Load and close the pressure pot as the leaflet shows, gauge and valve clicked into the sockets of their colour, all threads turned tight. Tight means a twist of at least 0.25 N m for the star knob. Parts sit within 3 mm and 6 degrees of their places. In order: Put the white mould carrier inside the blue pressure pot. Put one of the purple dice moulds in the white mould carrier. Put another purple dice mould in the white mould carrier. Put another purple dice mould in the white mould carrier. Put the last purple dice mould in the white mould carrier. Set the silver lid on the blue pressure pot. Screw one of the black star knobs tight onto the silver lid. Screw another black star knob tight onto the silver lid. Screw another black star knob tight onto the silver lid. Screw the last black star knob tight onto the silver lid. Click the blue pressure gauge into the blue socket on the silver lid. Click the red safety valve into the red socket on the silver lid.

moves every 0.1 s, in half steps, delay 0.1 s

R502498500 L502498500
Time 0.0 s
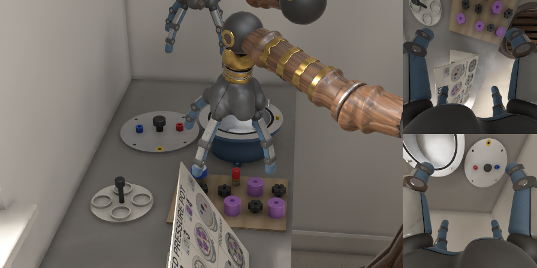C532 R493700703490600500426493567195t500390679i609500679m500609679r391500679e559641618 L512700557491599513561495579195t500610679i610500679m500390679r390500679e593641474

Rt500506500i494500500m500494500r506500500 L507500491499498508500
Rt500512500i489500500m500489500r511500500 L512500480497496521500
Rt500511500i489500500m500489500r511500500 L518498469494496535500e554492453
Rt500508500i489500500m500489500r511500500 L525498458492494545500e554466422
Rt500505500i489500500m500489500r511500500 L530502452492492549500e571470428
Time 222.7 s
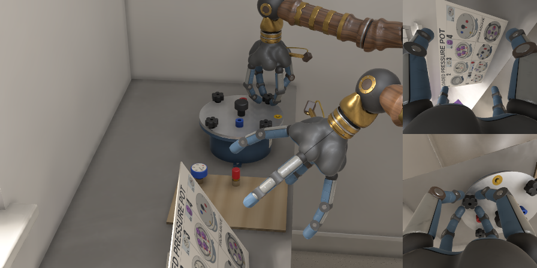C532 R546739685500600500416500446042t500469679i531500679m500531679r469500679e636669631 L533700515435576501544536582195t500610679i610500679m500390679r390500679e638638430

R502498500500408500500
R502498500500406500500
R500498500502406500500
R500500500502406500500
R502500502500408500500
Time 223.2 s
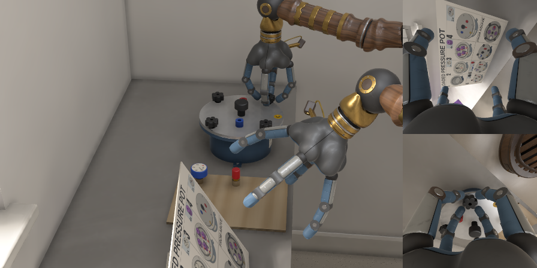C532 R546739685500600500490500401042t500469679i531500679m500531679r469500679e635669631 L533700515435576501544536582195t500610679i610500679m500390679r390500679e638638430

R502498502500408500500
R502498500500408500500
R502500500500412500500
R502500500500442502500
hold
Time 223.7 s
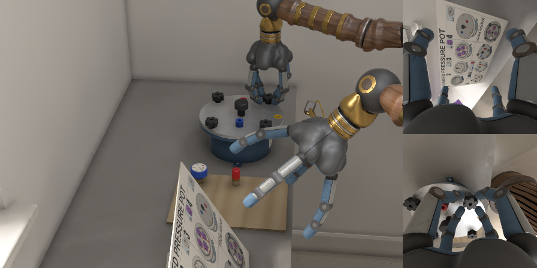C532 R546739685500600500563500422042t500469679i531500679m500531679r469500679e635669631 L533700515435576501544536582195t500610679i610500679m500390679r390500679e638638430

R502498500500498500500
hold
Rt500502500i498500500m500498500r502500500
Rt500505500i495500500m500495500r504500500
R502500502500502500500t500505500r504500500
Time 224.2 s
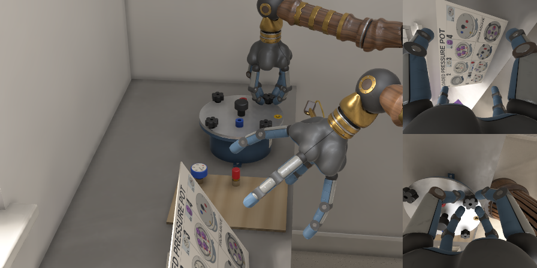C532 R546739685500600500570500429038t500471679i529500679m500529679r470500679e636669631 L533700515435576501544536582195t500610679i610500679m500390679r390500679e638638430

R502498502500506500500t500505500i495500500m500495500r505500500
R502498500500510500500i495500500m500500499r505500500
R502500500500520500500t500500499i500500499m500500499r505500500
R502500500500536500500t500500499i500500499r505500500
R502500500500560500500t500502499i497500499m499498499r501500499
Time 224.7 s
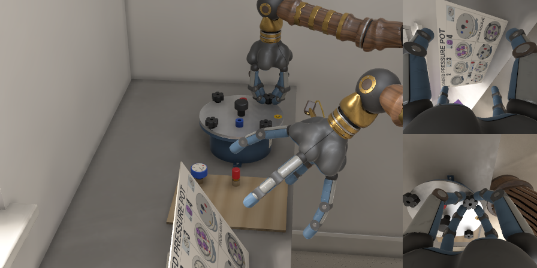C532 R546739685500600500560500420036t500474679i526500679m501529679r476500679e635669631 L533700515435576501544536582195t500610679i610500679m500390679r390500679e638638430

R502500500500582500500t500508497i490500496m499491496r507499496
R502500502500592500500t500513494i482500492m500484492r514499492
R502498500500594500500t500516492i478501489m500480490r519499489
R502498500500594502500
R502498500500594502500m501481491r518498490
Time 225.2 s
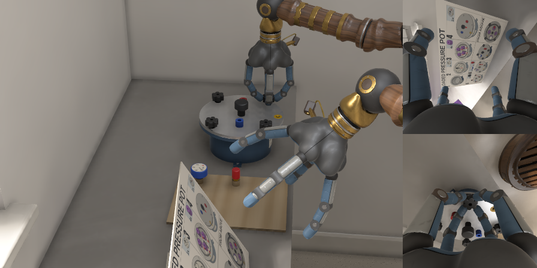C532 R546739685500600501476500403032t500475679i524500678m500527678r477501678e636670631 L533700515435576501544536582195t500610679i610500679m500390679r390500679e638638430

R502498500498594500500i480500489
R500498500498594500500
R500498500500594500500
R500498500500592500500
R500498500500592502500
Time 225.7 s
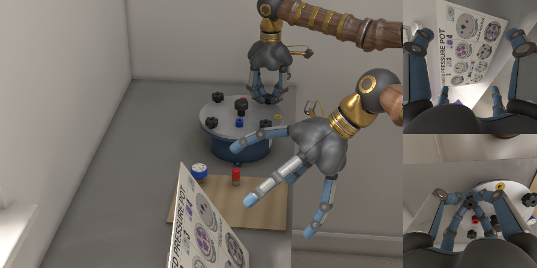C532 R546739685500600500413500450032t500475679i524500678m500526678r477501678e635669631 L533700515435576501544536582195t500610679i610500679m500390679r390500679e638638430

R500498500500594502500
R500498500500594502500m502482491r518497490
R500498500498594502500
R500498500498594502500
R498498500500594500500
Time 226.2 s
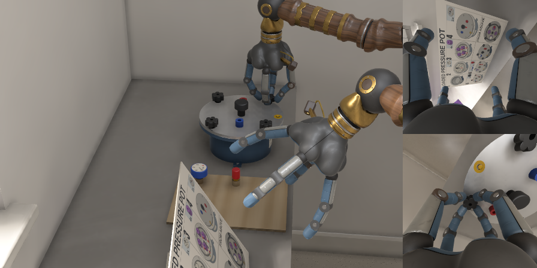C532 R546740685500600500411500545032t500475679i524500678m500526678r477500678e636670631 L533700515435576501544536582195t500610679i610500679m500390679r390500679e638638430

R498498500500594500500
R498498500500594502500
R498498500500592502500
R498498502500592502500
R498498502500594500500m503482491r518496490
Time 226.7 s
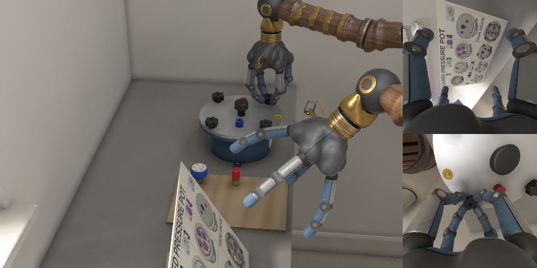C532 R546740685500600500479500598032t500475679i523500678m500526678r477500678e636669631 L533700515435576501544536582195t500610679i610500679m500390679r390500679e638638430

R498498502500594500500
R500498502500594502500
R500498502500594502500
R500498502500594500500
R500498502500594500500
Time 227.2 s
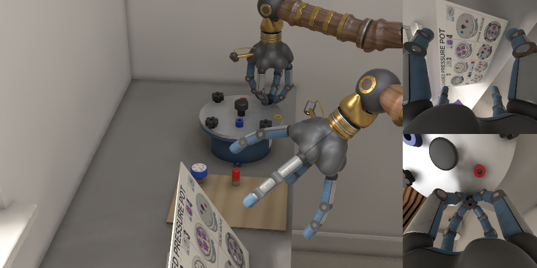C532 R546740685500600500556500583032t500475679i523500678m500526678r477500678e635670631 L533700515435576501544536582195t500610679i610500679m500390679r390500679e638638430

R500498502500594502500
R500498502500594502500
R500498502500592500500i480500489m504482491r518495490
R500498502500592500500
R500498502500590500500
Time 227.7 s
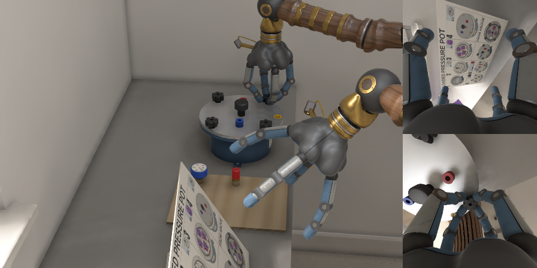C532 R546740685500600500600500500032t500475679i524500678m500526678r477500678e635670631 L533700515435576501544536582195t500610679i610500679m500390679r390500679e638638430

R500498502500562500500
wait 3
Rt500509496i487500494m503489495r511497495
Rt500502499i498500499m501498499r502499499
R502498502500496500500t500499500i501500500m500501500r499500500
R502498502500490500500t500498500i501500500m500501500r499500500
